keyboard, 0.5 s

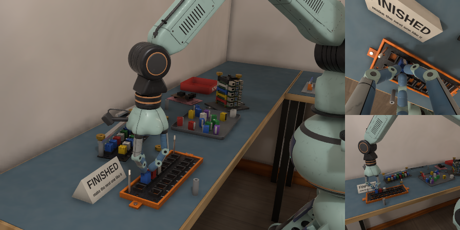R -44 404 768, 0 100 -1, 44 1 90, 8, tips 0 -12 147, 10 6 147, -11 6 147. Base. Camera 465, 2 34 94, 100 -5 0

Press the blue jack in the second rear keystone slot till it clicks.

> f14 x8 thumb 0 6 -1 index -7 -5 -2 middle 7 -5 -2
